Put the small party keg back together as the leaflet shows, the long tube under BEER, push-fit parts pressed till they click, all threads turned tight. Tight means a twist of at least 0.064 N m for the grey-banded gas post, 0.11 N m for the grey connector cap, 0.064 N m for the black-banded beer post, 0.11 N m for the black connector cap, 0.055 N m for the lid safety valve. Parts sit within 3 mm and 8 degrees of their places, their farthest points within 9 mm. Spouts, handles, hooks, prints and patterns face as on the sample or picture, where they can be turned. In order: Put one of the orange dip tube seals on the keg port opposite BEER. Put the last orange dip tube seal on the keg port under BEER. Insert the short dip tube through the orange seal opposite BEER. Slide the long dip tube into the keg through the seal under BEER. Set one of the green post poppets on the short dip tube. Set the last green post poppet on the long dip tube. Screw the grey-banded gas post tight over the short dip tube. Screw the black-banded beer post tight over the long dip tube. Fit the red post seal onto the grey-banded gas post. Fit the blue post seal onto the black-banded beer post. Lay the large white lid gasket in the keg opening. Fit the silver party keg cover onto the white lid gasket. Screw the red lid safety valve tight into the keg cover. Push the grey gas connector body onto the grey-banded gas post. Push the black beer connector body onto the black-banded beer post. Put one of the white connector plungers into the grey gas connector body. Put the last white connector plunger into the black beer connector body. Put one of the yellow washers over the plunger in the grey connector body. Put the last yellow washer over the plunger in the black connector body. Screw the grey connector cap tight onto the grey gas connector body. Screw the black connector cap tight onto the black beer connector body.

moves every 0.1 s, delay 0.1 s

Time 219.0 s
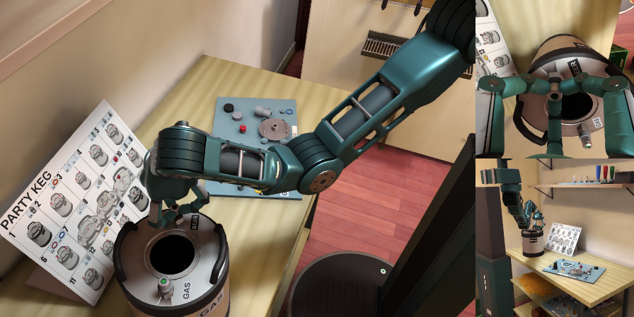C547 R470663366501600501555500416013t500485635i513507636m488507636e532637376

Ri490497494
Rt500504498i492498496m506496496
Rt500501499i497499499m502499499
R499500500500499500500t500499500i501500500m499500500
R499500500500498500500t500499500m499501500
R499500500500494500500t500498500i501501500m498501500
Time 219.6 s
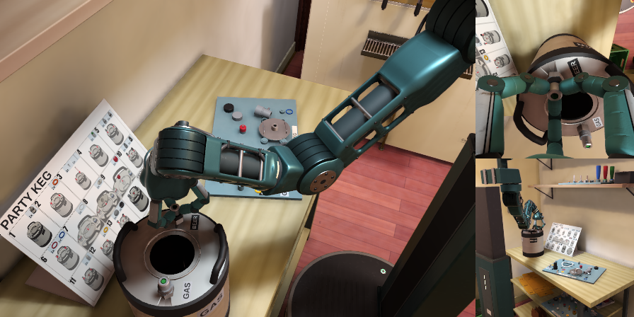C547 R470662366500600500556500417016t500483636i514508636m487508636e532637376

R499499500499474500500
R499499500499451500500
R500499502500439500500t500501500i500500499
R500498503500441501500
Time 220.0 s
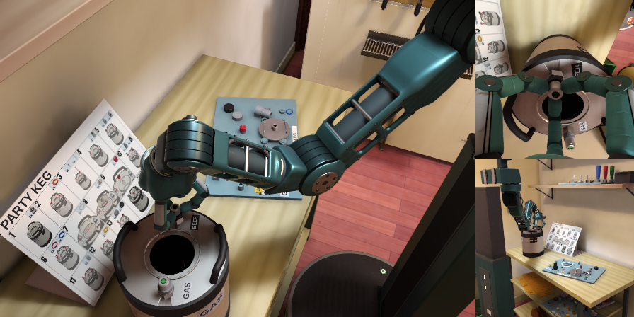C547 R470662366500600500587500450019t500482636i516509637m485508636e535642380

R499499502500461501500
hold
hold
R500500500499500500500
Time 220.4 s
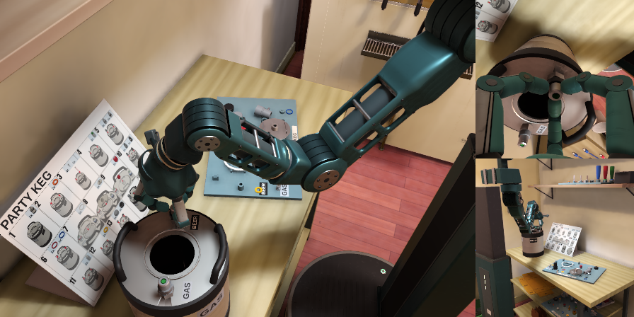C547 R470662367499600500600501493019t500483636i515509636m485509636e537645383

hold
hold
hold
hold
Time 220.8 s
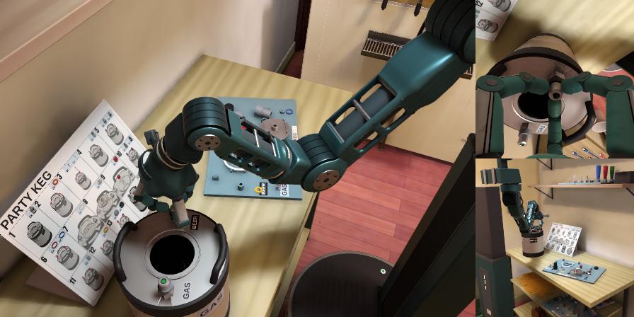C547 R470662367499600499600501493019t500483636i515509636m485509636e537645384

R504500499m501499499
R507500500
R503500505m500500499
R496500510t500500499m499500500
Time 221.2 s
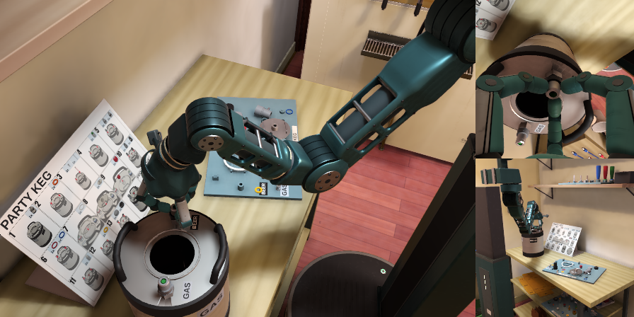C547 R471662367499600499600501493019t500482636i515509636m485508635e537645384

R491500505
R488500496
R494501489
R503501488m504498499
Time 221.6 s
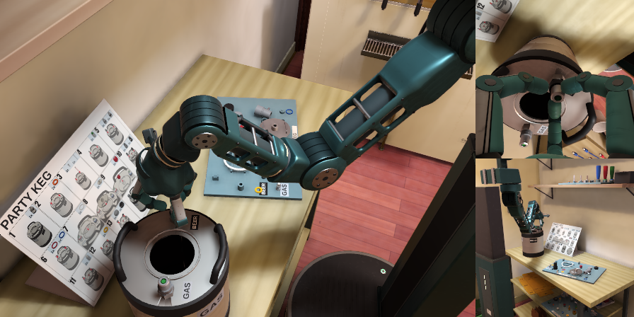C547 R468662367500600500600500493021t500482635i517510636m483510636e535644383

R512500494m502499499
R514500502
R506500509i497498499
R495501512i499499500m499500501
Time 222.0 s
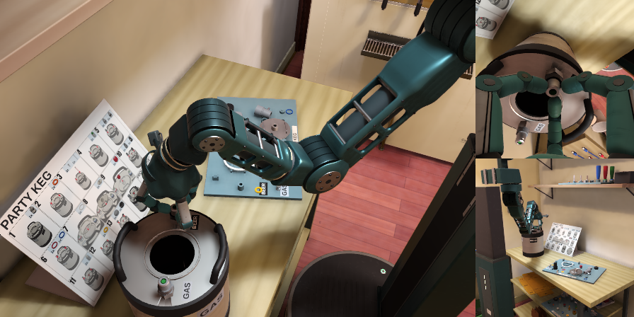C547 R471662367499600499600501493020t500480636i515509636m485509635e538646384

R489501507t500503499
R487500497
R494500490m503498499
R504501488m503498498
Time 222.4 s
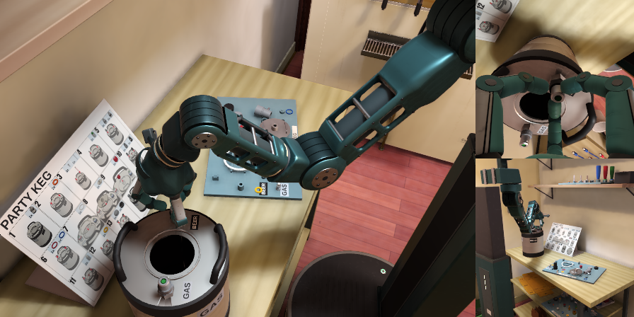C547 R468662367500600500600500493021t500483635i516509636m483510637e535644383

R512501494
R513501502
R505500509
R495500512
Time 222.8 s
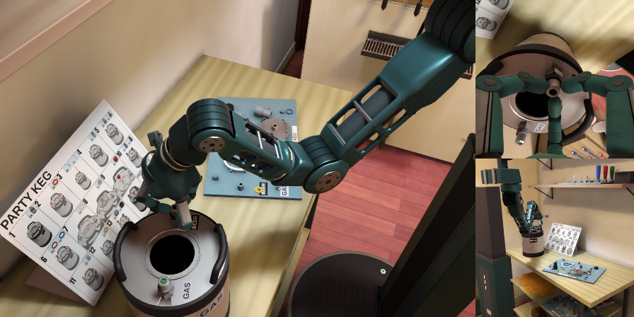C547 R471662367499600499600501493020t500480636i515509636m485509636e538646384

R489501507
R488500497
R494500489
R503500488
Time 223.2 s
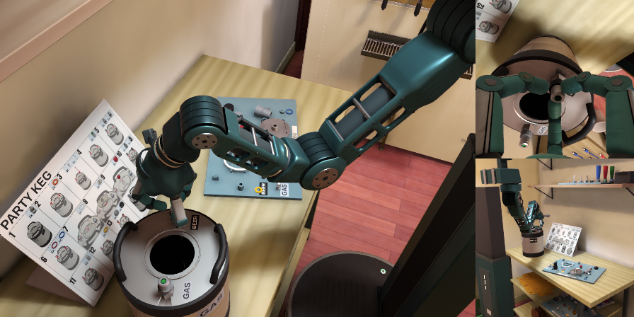C547 R468662367500600500600500493021t500482635i516510637m483510636e536644383

R511500494
R513501503
R506501509i497498498
R496500512i499500499
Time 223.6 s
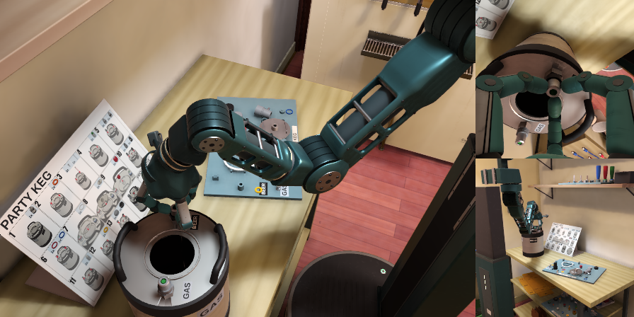C547 R471662367499600499600501493020t500481636i515509636m485509636e538646384

R489500506
R487500497
R494500490
R504500488
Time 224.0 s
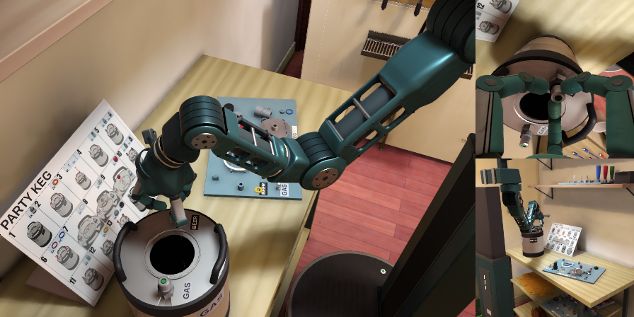C547 R468662367500600500600500493021t500482635i516509636m483510636e536644383

R512500494
R513501502
R505500509i497498499
R495500513i499500500
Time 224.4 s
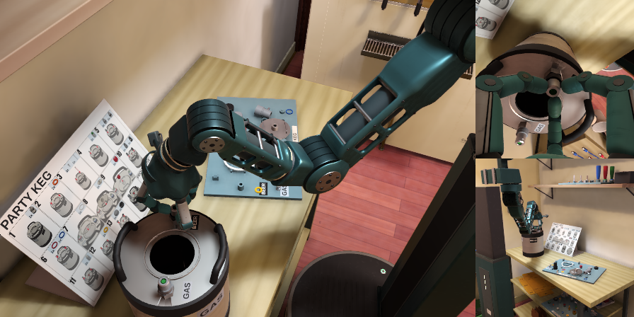C547 R471662366499600499600501493020t500480636i515509636m485509636e538646384

R489501507
R488500496
R494500489m503498499
R503501488m503498499
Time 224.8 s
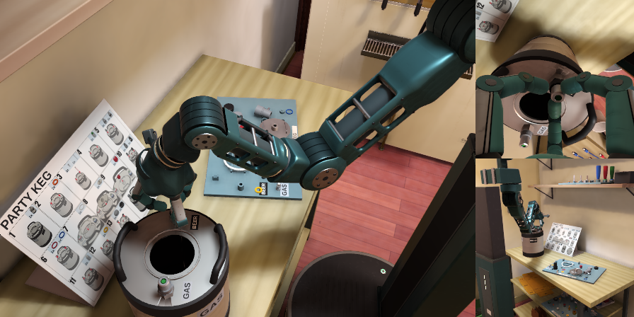C547 R468662366500600500600500493021t500482635i517510636m484509636e536644383

R511501495
R514500503
R506500509i497498499m499500500
R495500512
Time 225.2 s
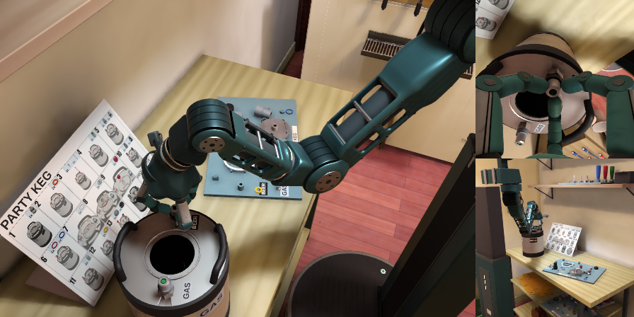C547 R471662367499600499600501493020t500480637i516509636m485509636e538646384

R489501506i499500500
R488500497
R495500495i501500500m503498499
R503500497m504498499
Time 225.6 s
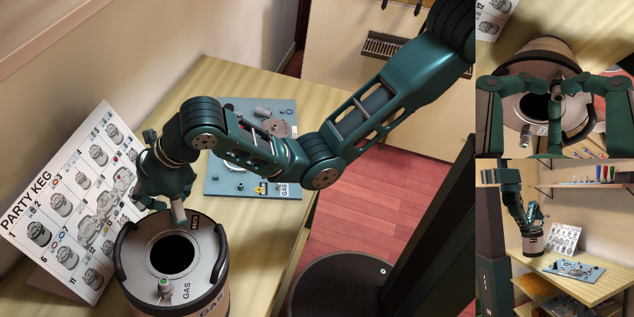C547 R468662367500600500600500493021t500482635i516509636m483510637e536644384

R506500498
hold
hold
hold
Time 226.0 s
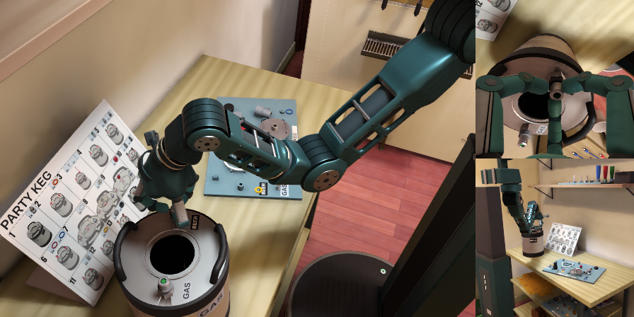C547 R470662367499600500600501493019t500483635i516509636m485509636e537645384

R504500500
R507500501
R504500506
R496500509m499500500
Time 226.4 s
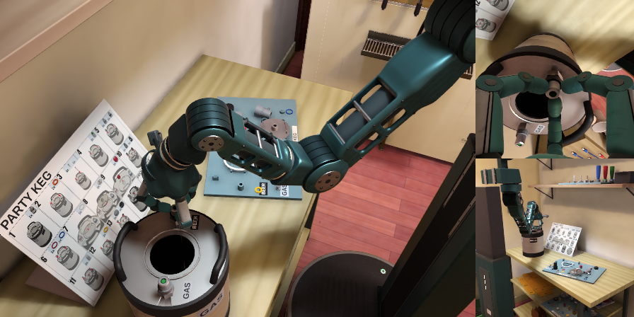C547 R471662367499600499600501493019t500481636i516509636m485508636e538646384

R490501504
R488500496
R494500489
R503501488
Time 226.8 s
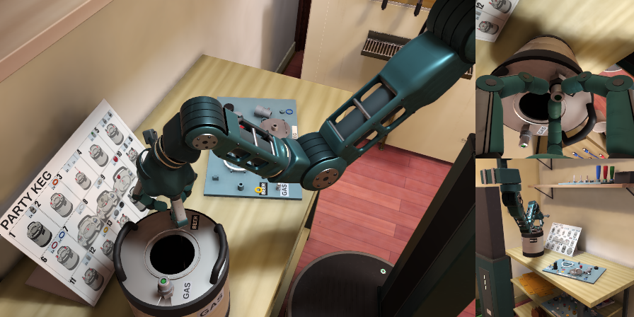C547 R468662366500600500600500493021t500482635i517510636m483510636e536644383

R511501495
R514501503i496498499
R506500509
R496500511
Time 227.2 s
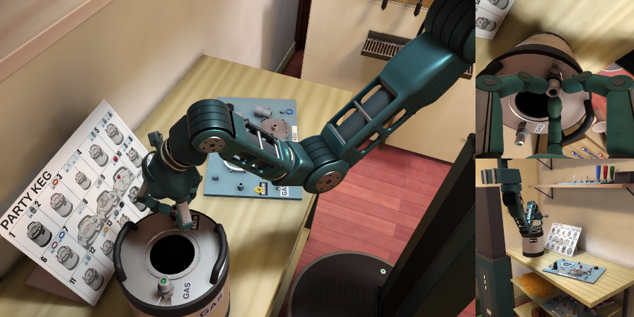C547 R471662367499600499600501493021t500480637i515509636m484509636e538646384

R489501506
R488500497i501500500
R494500490
R504500488m503498499
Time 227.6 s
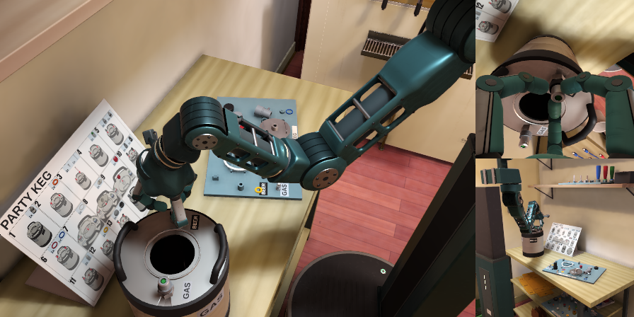C547 R468662367499600500600500493021t500483635i517510636m483510637e536644383

R511501494
R513501503i497498499
R505500510i497498499m499500500
R495500513t500501500
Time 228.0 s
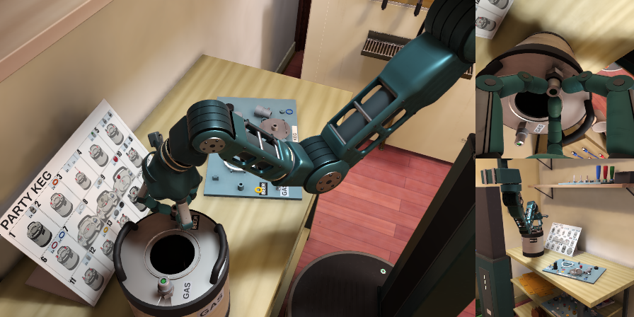C547 R471662367499600499600501493020t500480636i516509636m485509636e538646384

R489500506t500502499
R488500496i501500500
R494500489m503498499
R504501487m504498498
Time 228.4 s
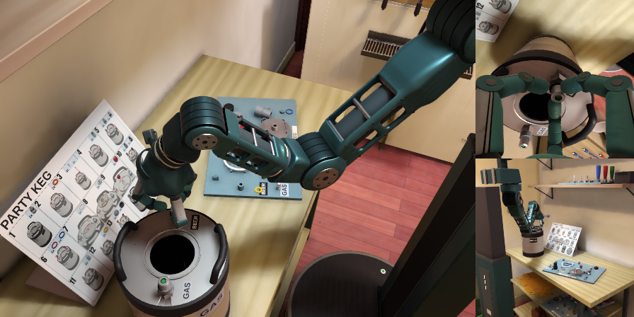C547 R468662367500600500600500493021t500482636i517510636m483510637e536644383

R512500494m502499499
R514500503i496498499
R505500510
R495501513
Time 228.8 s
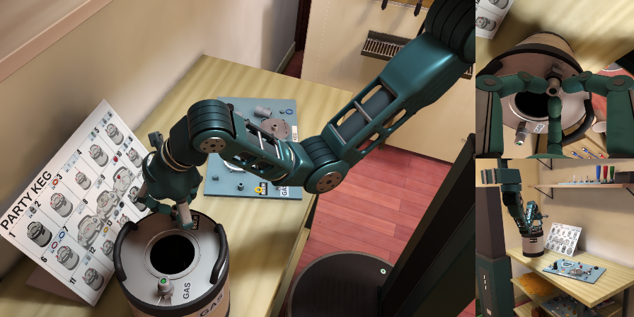C547 R471662367499600499600501493021t500480637i516509636m485509636e538646384

R489501506
R488500496
R494500489i501500500
R503501488
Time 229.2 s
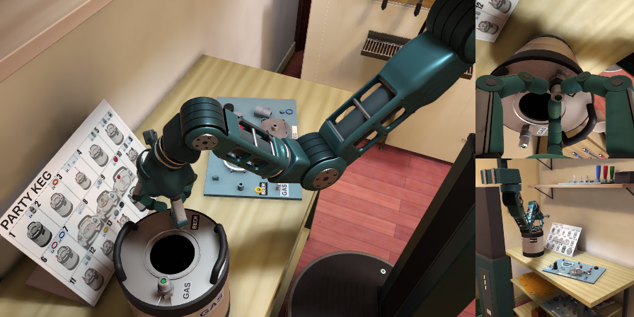C547 R468662367500600500600500493021t500482636i517510637m484509636e536644383

R511501494
R514501503i497498498
R506500510i497498498
R495500513i499499499
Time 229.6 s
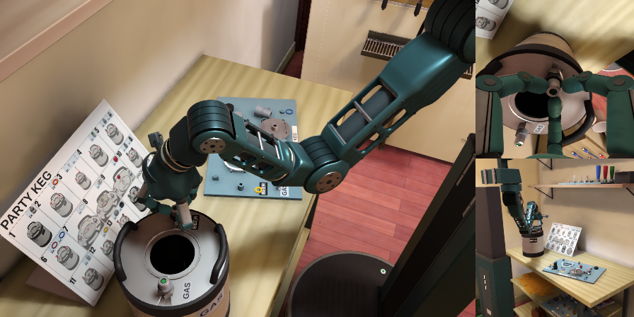C547 R471663367499600499600501493021t500480637i516509636m485509636e538646384

R489500506
R487500496i500500501
R494500489
R504500488
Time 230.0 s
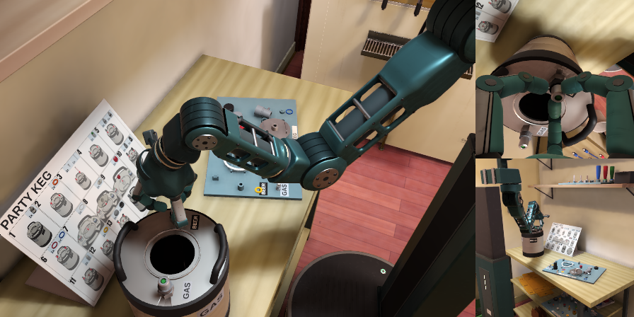C547 R468662367500600500600500493021t500482636i517510636m484509636e536644383

R512501494
R513501503i497498498
R505500510i497498498
R495500512i499499499
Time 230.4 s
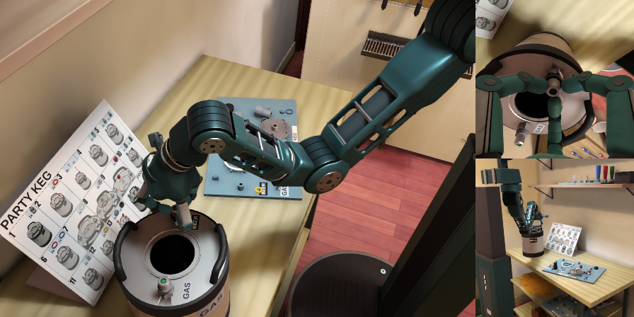C547 R471662367499600499600501493021t500480637i516509636m485509636e538646384

R489501506
R488500497
R495500495
R503500497
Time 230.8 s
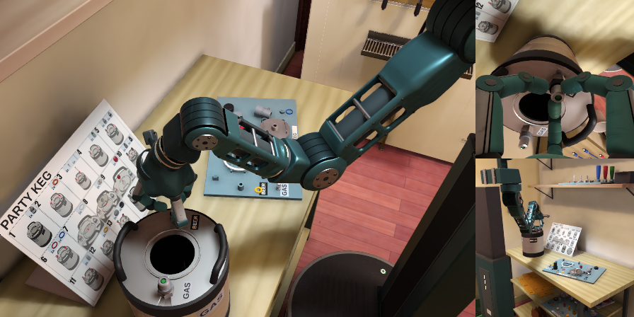C547 R468663367500600500600500493020t500482636i516509636m483510637e536644384

R506501498
R504500499m502499499
hold
Ri500500501
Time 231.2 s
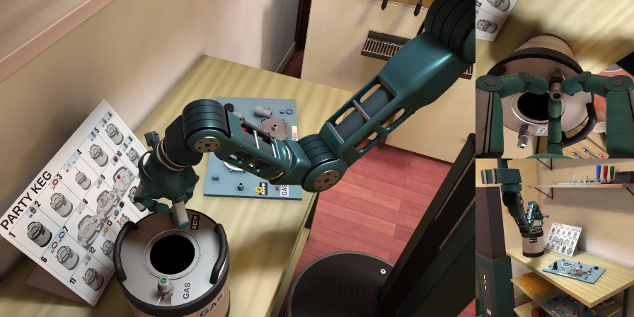C547 R470663367499600500600500493019t500482636i516509636m485509636e537645384

R501500500
R504500500
R507500501m499500500
R503500506
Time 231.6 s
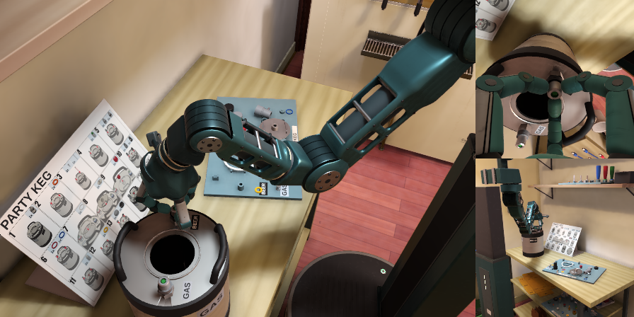C547 R471663367499600499600501493019t500481636i516509637m485509636e538646384

R496500509
R490500504
R488500495i500500499
R494501489
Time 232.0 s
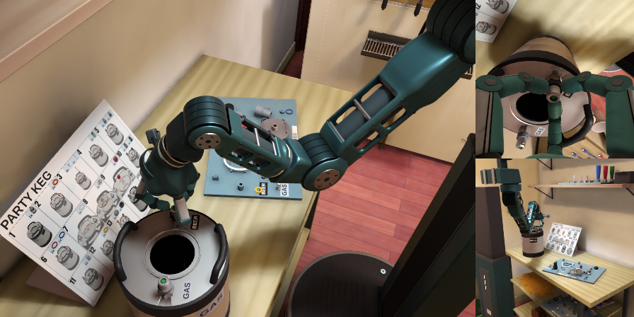C547 R469663367500600500600500493021t500482636i516509636m482510637e536645384

R503501488m503498499
R511500495m501499500
R514500503i497498499
R506500509i497498499
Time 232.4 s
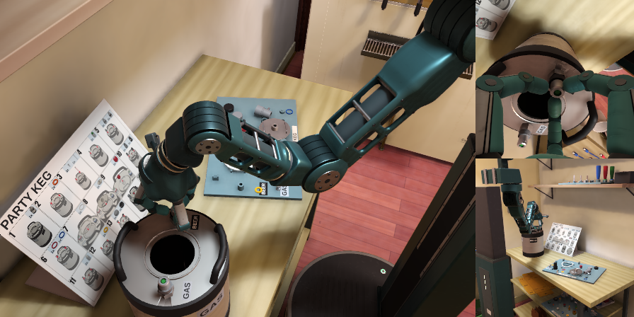C547 R471663366499600499600501493021t500481636i517510636m484509636e538646383

R495501512t500501500i499499500
R489501506
R488500496
R494500489
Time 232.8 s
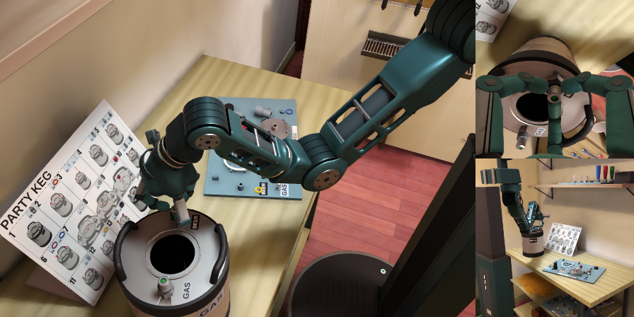C547 R469663367500600500600500493021t500482636i515509636m482510637e536645384

R503500488
R511501494
R514501502
R506500509i496498498
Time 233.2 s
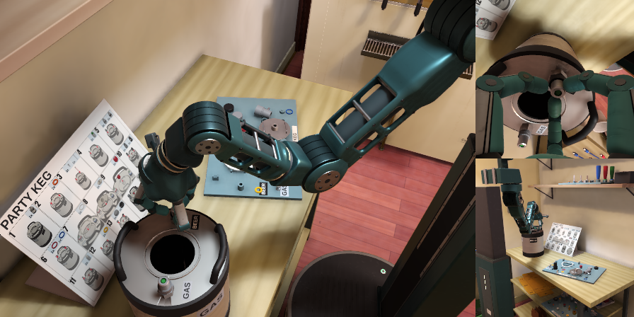C547 R471663366499600499600501493021t500481637i517510637m484509636e538646383

R495500512i499499499
R489501507
R488500496t500501499
R494500489
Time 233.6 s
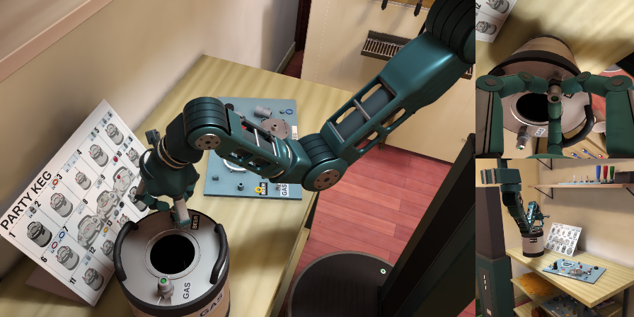C547 R469663367500600500600500493021t500482636i515509636m482510637e536645384

R503500488
R512501494
R514501502
R505500509i497498499
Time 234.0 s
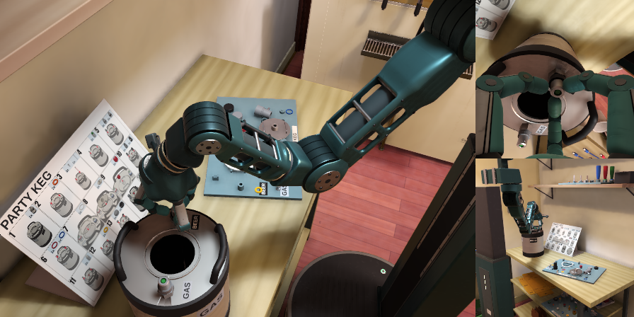C547 R471663366499600499600501493021t500481636i516509636m484509636e538646383

R495500513
R489501507i500500501
R488500497i500500501
R495500494
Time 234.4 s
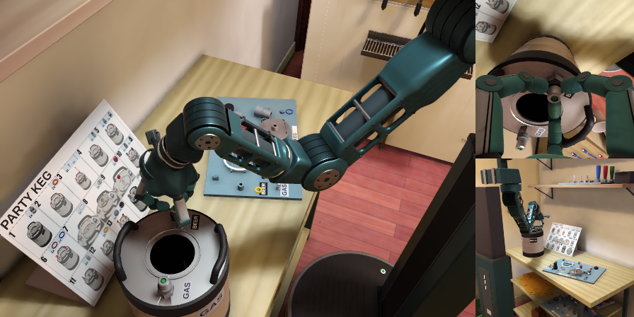C547 R469663368500600500600500493022t500482636i516509637m482510637e536645384

R503500496
R506501499i500500499m502499498
Rm502499499
Rm501500500
